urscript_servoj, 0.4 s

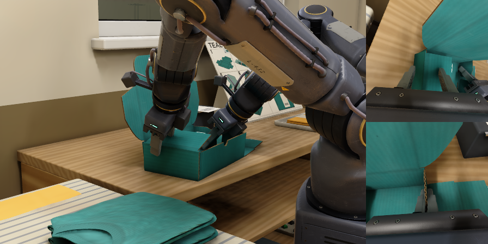R joints 22 58 53 124 -126 68 104, 495 -79 21, 67 2 -74, 3 -100 0, 2. L joints 55 39 67 122 -72 27 64, 469 143 78, 45 -44 -78, 4 -86 51, 52. Torso joints 442. Base. Camera -134 952 326, 55 -81 -20, -83 -56 1
servoj([0.3891, 1.0169, 0.9268, 2.1612, -2.1943, 1.1821, 1.8224]) # right
rq_move(250) # right
servoj([0.9600, 0.6820, 1.1684, 2.1303, -1.2496, 0.4768, 1.1222]) # left
rq_move(135) # left
set_torso([0.442])
set_base([0.000, 0.000, 0.0000])

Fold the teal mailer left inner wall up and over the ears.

servoj([0.3886, 1.0320, 0.9129, 2.1614, -2.2178, 1.1845, 1.8357]) # right
rq_move(255) # right
servoj([0.5645, 0.6477, 0.9033, 2.2462, -1.9772, 0.6982, 1.8734]) # left
rq_move(134) # left
set_base([0.000, 0.000, 0.0002])
